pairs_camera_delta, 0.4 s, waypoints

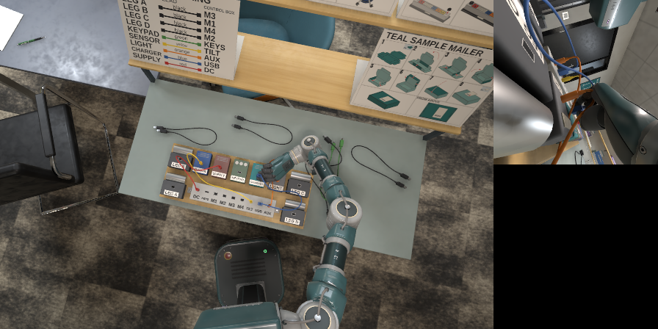R 60 39 1244, -78 13 62, -41 64 -65, 0, tips 4 55 117, 17 69 127, 6 47 62, -10 43 56, -22 42 51. Base. Camera 2155, -1 -16 -99

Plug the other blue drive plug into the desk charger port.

position x=-4 y=-1 z=+12 rotation rx=+0.7 ry=+0.6 rz=+0.8 thumb thumb_x=+16 thumb_y=+26 thumb_z=-17 index index_x=+9 index_y=-54 index_z=-30 middle middle_x=+0 middle_y=-1 middle_z=+0 ring ring_x=+0 ring_y=+0 ring_z=+0 little little_x=+1 little_y=-1 little_z=+0
